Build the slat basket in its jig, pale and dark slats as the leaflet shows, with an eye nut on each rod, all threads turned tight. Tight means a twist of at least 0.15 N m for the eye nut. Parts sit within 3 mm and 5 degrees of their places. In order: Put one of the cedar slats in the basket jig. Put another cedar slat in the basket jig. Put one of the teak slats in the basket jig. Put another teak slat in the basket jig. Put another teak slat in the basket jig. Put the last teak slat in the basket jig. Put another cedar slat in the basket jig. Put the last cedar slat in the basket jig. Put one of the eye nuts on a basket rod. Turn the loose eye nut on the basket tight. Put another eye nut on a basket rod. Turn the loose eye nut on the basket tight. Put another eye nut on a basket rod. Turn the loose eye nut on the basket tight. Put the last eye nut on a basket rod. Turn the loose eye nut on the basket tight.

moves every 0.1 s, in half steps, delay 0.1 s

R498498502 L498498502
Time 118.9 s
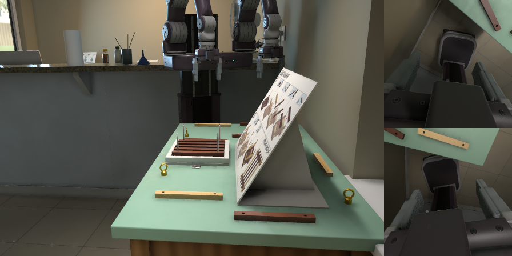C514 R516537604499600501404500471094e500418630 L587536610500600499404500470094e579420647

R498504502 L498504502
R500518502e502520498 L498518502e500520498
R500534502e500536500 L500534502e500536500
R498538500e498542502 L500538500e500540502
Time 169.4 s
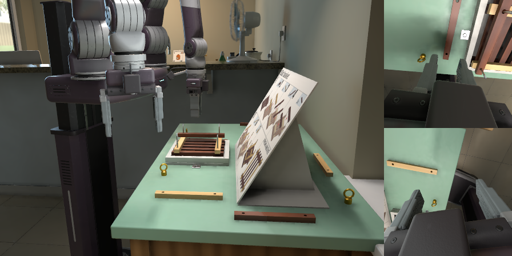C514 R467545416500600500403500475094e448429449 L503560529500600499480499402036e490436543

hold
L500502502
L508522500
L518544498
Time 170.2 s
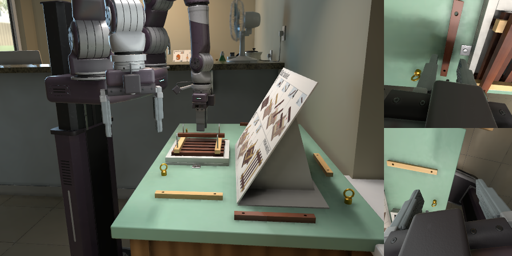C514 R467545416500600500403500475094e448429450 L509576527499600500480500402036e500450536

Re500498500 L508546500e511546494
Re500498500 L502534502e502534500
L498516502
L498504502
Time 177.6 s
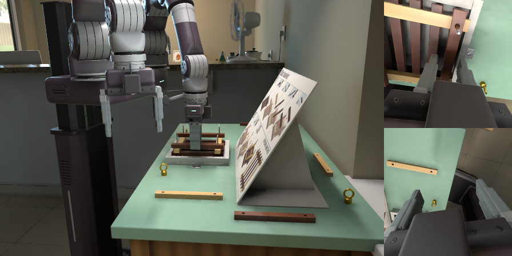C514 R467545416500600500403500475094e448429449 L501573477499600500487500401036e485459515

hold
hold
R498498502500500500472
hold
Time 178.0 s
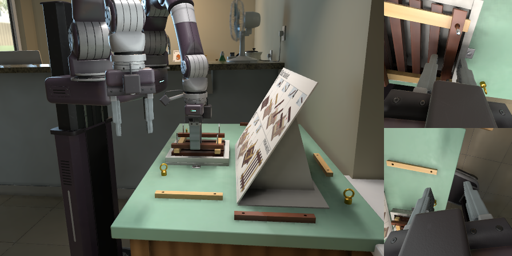C514 R467545416500600501403500475054e448429449 L501573477499600500487500401036e485459515

hold
hold
R514502499498492500500 L500482502
R537508490498478500500 L500454502
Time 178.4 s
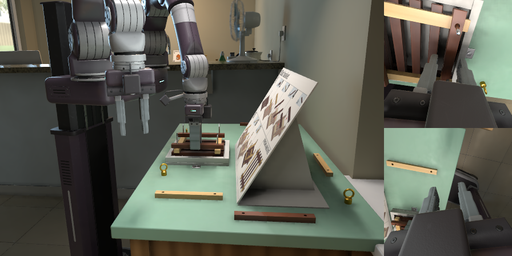C514 R468545415500600500404500472036e449430449 L501571477499600500487500401036e485458516

R554512482500470500500 L501428506498498500500
R561514479500466498500 L503410512500494500500
R563516478500462498500 L508408529500490500500
R563516478500462498500 L514418554500488500500
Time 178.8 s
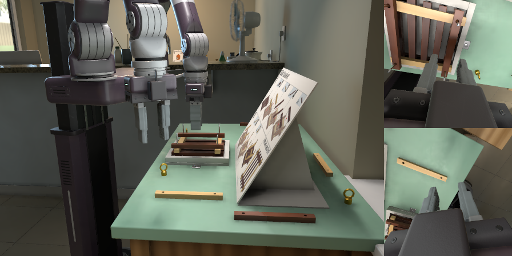C514 R481549410500600501414500449036e457436444 L502553480500600499492499400036e483445524

R563516478500464498500 L520438575502488500500
R565516478498464498500 L525464591502486500500
R565516478498462498500 L527484599502486502500
R563516478500462498500 L528494600502486502500
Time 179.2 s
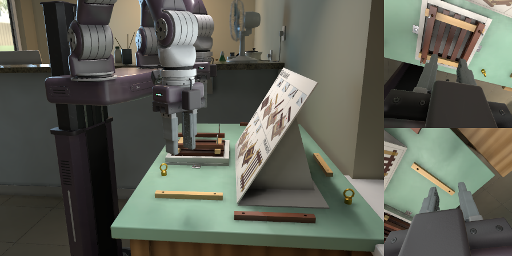C514 R495553405500600500432500427036e466444440 L508544498500600499502499400036e484435538

R563516478500462498500 L528498602502486500500
R562516476498464498500 L528498602502486500500
R563516478498464498500 L528500602502486500500
R565516478498462498500 L528500602502486500500
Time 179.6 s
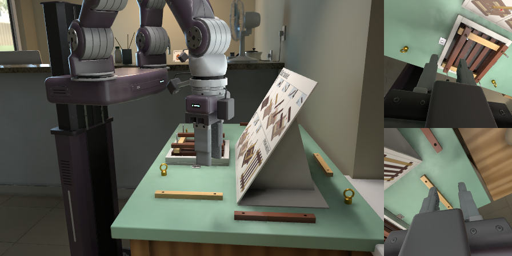C514 R509557399499600501455500411036e474453437 L515544520499600498512498401036e486431550

R563516478498464498500 L528500602504486499500
R559514479500466498500 L528500602504486499500
R549512481500470498500 L527498599502486500500
R538510486498476498500 L526498595502486500500
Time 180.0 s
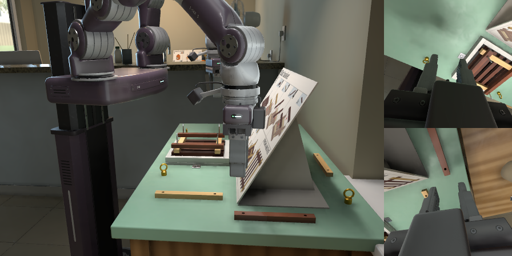C514 R522560394499600501480501402036e481465434 L522544542499600498523498403036e488429561

R525504493498486498500 L523500587504488499500
R510500498500494498500 L520500575504490499500
L514500558502492500500
L512500545502494500500
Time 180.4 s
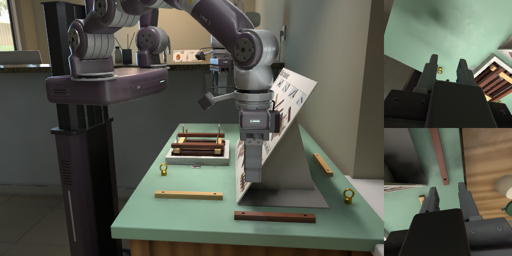C514 R525561393500600500487500401036e482469433 L527544557499600499530499405036e489429566

L506500529
hold
L499498504
hold
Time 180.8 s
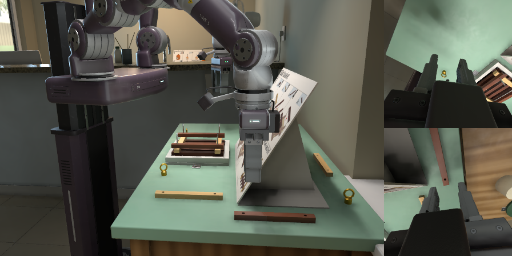C514 R525561393500600500486500401036e482468433 L528544561500600499532499405036e490429569

hold
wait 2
R498496502
hold
hold
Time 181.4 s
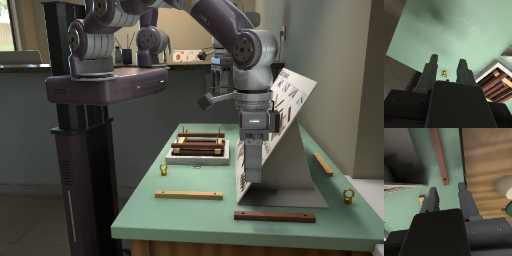C514 R525561393500600500486500401036e482468433 L528544562500600500532500405036e490429569

hold
R507522503
R515548503
R521558502
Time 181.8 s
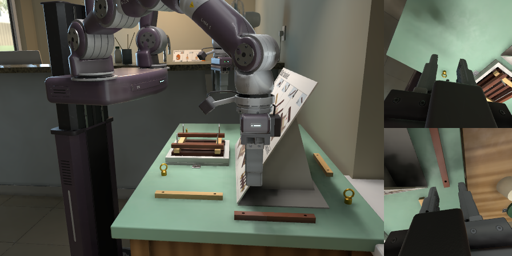C514 R527567393500600501486500401036e484473433 L528544562500600500532500405036e490429569

R523560501
R518558500
R513554501
R507542503
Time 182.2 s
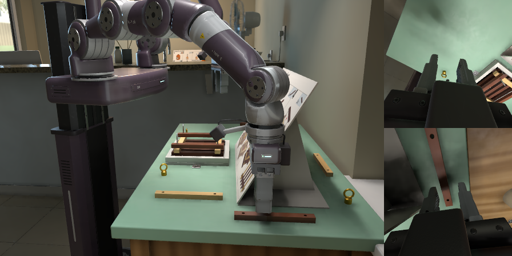C514 R531580393500600501486501401036e487487432 L528544561500600500532500405036e490429569

R502530502
R500516502
R498504502
hold
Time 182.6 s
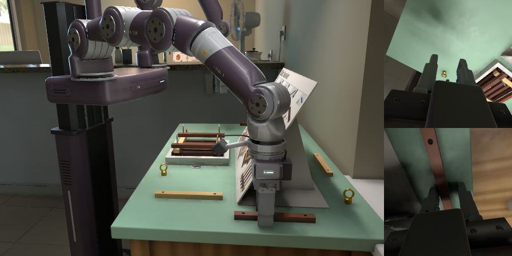C514 R532584393500600500486500401036e487492432 L528544561500600500532500405036e490429569

hold
R498498500498500500464
hold
hold
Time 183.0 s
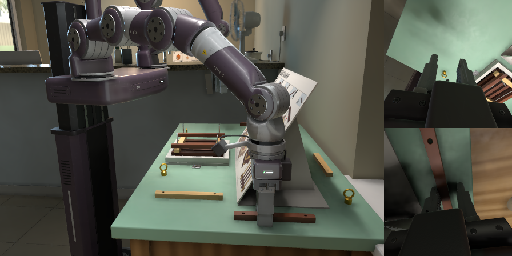C514 R532584393500600500486500401015e487491432 L528544562500600500532500405036e490429569

hold
R498492502
R498468502
R498440502500498500500
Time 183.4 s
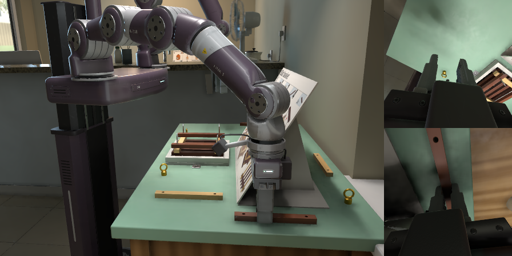C514 R532582393500600499486499401015e487489433 L528544561500600500532500405036e490429569

R492418502502488500500
R484408503502476500500
R466412503500470502500
R446424503500466502500
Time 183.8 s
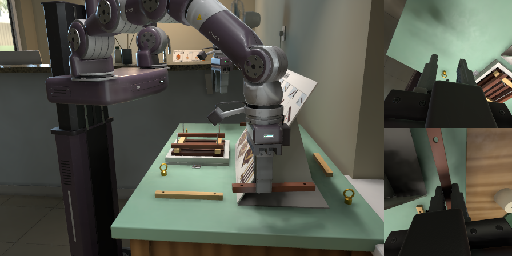C514 R530566393501600500499500400015e485476433 L528544562500600500532500405036e490429569

R425450504500464502500
R410474511500464502500
R417490534500466502500
R433496559500464502500
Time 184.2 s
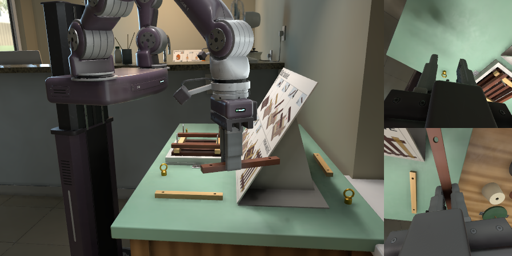C514 R513557395501600500526499403014e476458435 L528544561500600500532500405036e490429569

R462496580500464502500
R487498595500464502500
R505500599500464502500
R513498598500464502500
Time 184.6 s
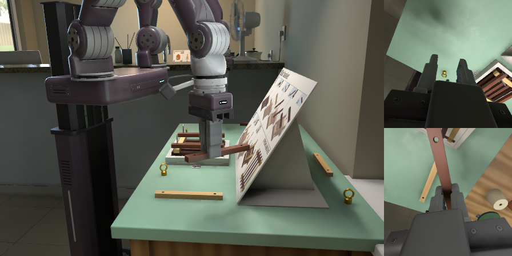C514 R508557416500600499554499416014e474446446 L528544562500600500532500405036e491429569

R515498597502464500500
R515500597502464500500
R517498599502464500500
R517498599502464500500
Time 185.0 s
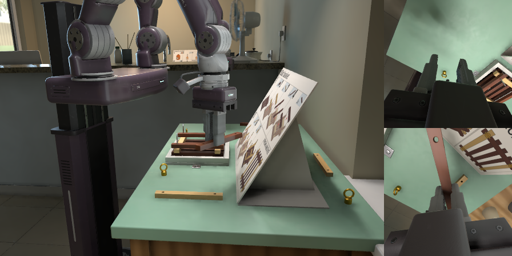C514 R511557437500600499575499433014e477442457 L528544562500600500532500405036e490429569

R517500597502464500500
R515500599502464502500
R515500599502464502500
R517498597502464500500
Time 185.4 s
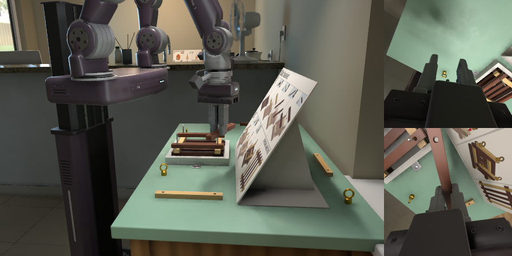C514 R515557458499600499590500456014e480441469 L528544562500600500532500405036e490429569

R516498595502466500500
R513500589502468500500
R510500578502470500500
R509500563502476500500
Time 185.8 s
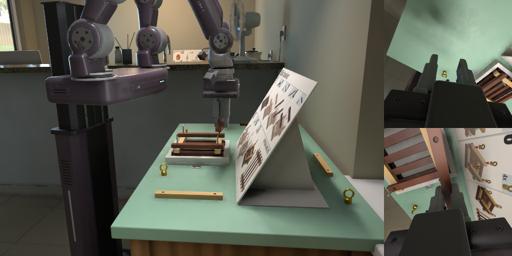C514 R519557475500600499597500477014e482441478 L528544562500600500532500405036e490429569

R508500549502482500500
R506500536502486500500
R502498518
hold
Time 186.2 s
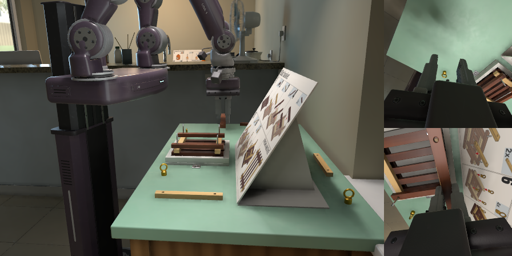C514 R521557485500600500599500489014e483441485 L529544562500600499532500405036e491429569

R498498500
hold
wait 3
R498500498
hold
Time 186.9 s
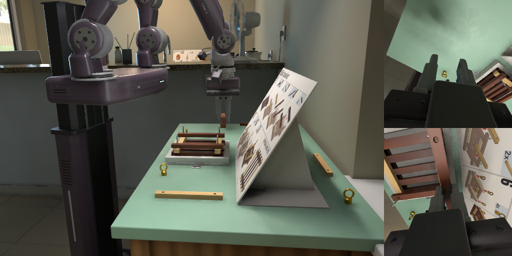C514 R521557485500600500599500489014e483441485 L528544562500600499532500405036e491429569

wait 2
R496498501
R492502502500504498500
R490504502500506498500
R489504504
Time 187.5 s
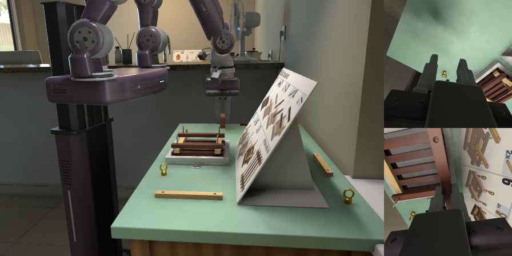C514 R520558485500600500599500487014e482441485 L528544562500600499532500405036e491429569

R489504504
R488504503
R488504503
R491504504
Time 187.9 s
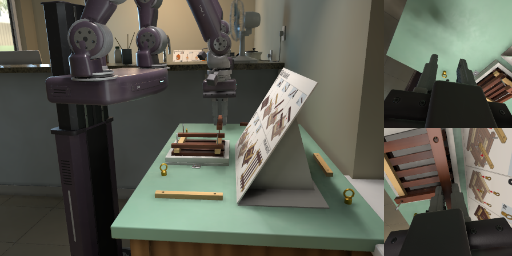C514 R518559486500600500599500487014e482441486 L529544562500600499532500405036e491429569

R493504504
R494508501
R498510498
R498508498
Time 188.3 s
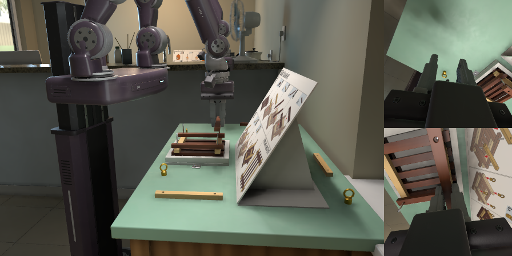C514 R517561486500600500599500487014e483443486 L528544562500600499532500405036e491429569

R498508500
R498508500
R498508500
R498510498
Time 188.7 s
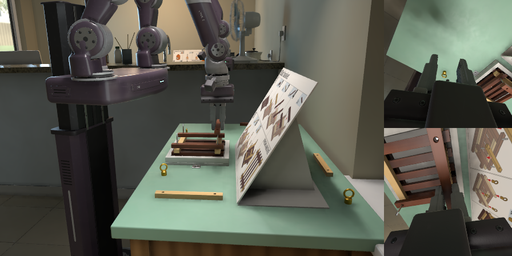C514 R517563486500600500599500487014e484444486 L528544562500600499532500405036e491429569

R498510498
R498508500
R498508500
R498508500
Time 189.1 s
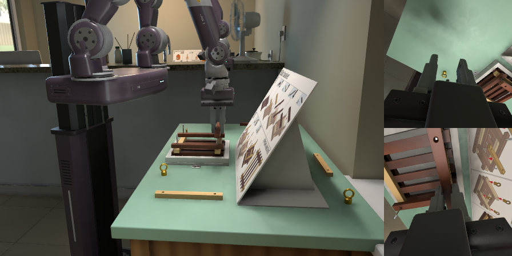C514 R517565486500600500599500487014e486446486 L529544562500600499532500405036e491429569

R498508498
R498510498
R498510500
R498508500
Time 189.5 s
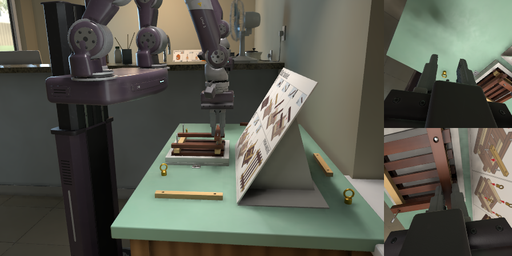C514 R517568486500600500599500487014e487448486 L528544562500600499532500405036e491429569

R498508500
R498508498
R498508498
R498510500
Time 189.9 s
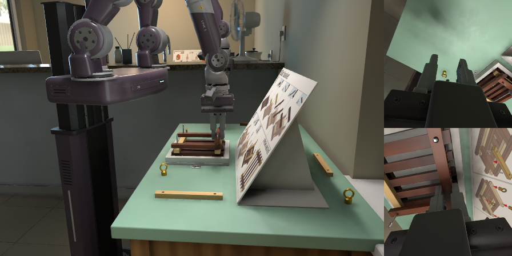C514 R517570486500600500599500487014e488449486 L528544562500600499532500405036e491429569

R498508500
R498498498
hold
hold
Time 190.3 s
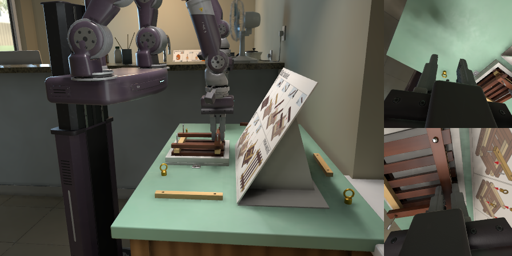C514 R517570486500600500599500487014e488450486 L528544562500600499532500405036e491429569

hold
hold
hold
R498498500500500500521
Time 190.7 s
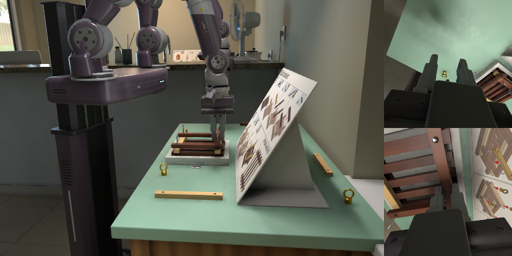C514 R517570486500600500599500487014e488449486 L528544562500600499532500405036e491429569

hold
hold
hold
R498492500 L503500503500504500500
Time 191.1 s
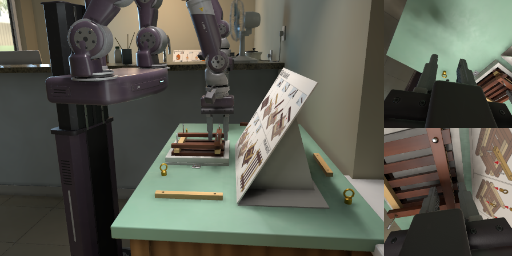C514 R517570486500600500599500487035e488449486 L529544562500600499532500405036e491429569

R498466498 L521510514500514500500
R496438499500502500500 L540520526500526500500
R493428495500512500500 L550524534500532500500
R490430490500522502500 L555526537500536498500
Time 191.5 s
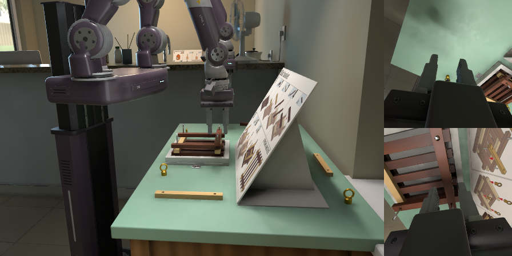C514 R516561486501600500599499485035e482441486 L535548566499600499518499402036e499433571

R486440483500528502500 L555526537500536498500
R480450476500534500500 L555526537502536498500
R475460469500538502500 L557526537502536498500
R472466463500538502500 L557526537502536498500
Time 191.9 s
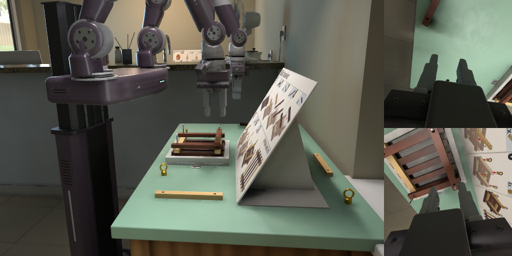C514 R514550483501600500594499466035e475435484 L546553573499600499494499400036e507439574

R469476460500536500500 L552524534502534498500
R466484456500536500500 L545522529500530498500
R464490455500538502500 L534516525500524498500
R462496455498538502500 L524510517502516498500
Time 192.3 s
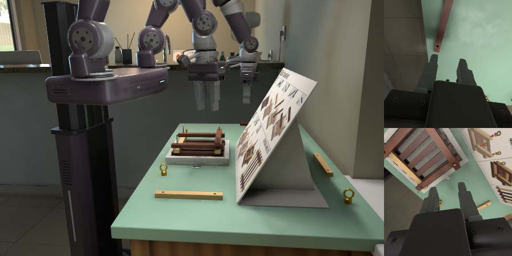C514 R507544473501600500578500438035e467429478 L559559581499600499467498406036e517448579

R461498453498538500500 L512504508502508498500
R463498453500536500500 L502500502
R463498453500536500500
R463500453498538502500
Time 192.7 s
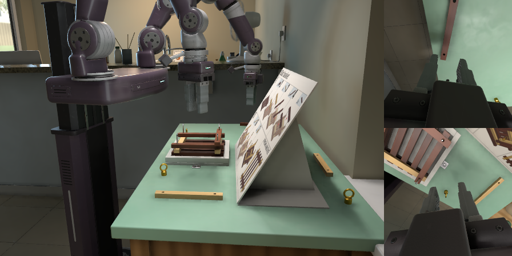C514 R499544463501600500558500418035e462428473 L562561583500600499462499407036e518449579

R466500454498538502500
R464500455500536500500
R464498455500536500500
R464498455498536500500
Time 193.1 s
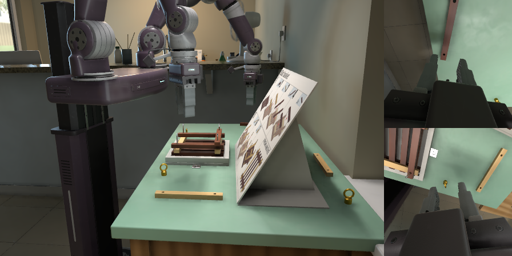C514 R491544453501600501532500405035e458427469 L562561583500600499462499407036e518449579

R464500455498538500500
R464500455498538502500
R463500453498538502500
R463498453500536500500
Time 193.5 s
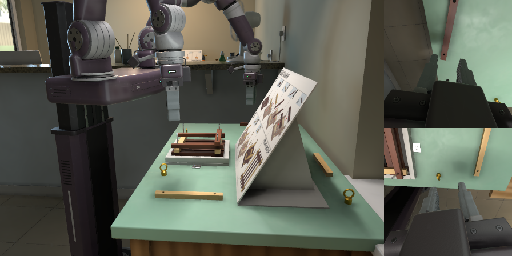C514 R484544443500600500504500400035e455427464 L562561583500600499462499407036e518449579

R464498455500536500500
R464500455498538500500
R464500455498538500500
R464498457498534500500
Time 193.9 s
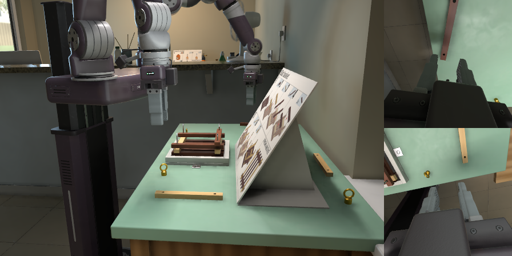C514 R477544435501600500479501402035e452427460 L562561583500600499462499407036e518449579

R470498464498530502500
R478500472498522502500
R486500484500512500500
R493500495500504500500
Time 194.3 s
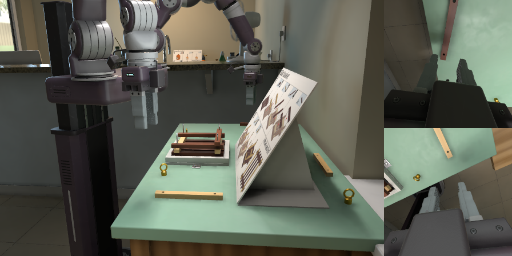C514 R471544427500600500457500409035e449428456 L562560583500600499462499407036e518449579

R498498500
hold
hold
hold
